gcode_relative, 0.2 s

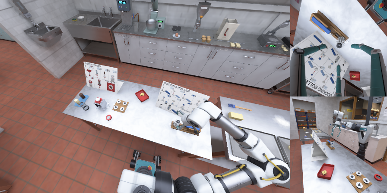R 464 -215 216, 32 -1 -95, -9 99 -4, 99, tips 0 -56 200, 48 28 200, -49 28 200. Camera 149 6 951, 54 12 -83, 20 -98 -1

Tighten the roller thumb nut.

G91 G1 X-18.3 Y0.1 Z22.6 A-1.9 B-5.9 C3.4 S100.0
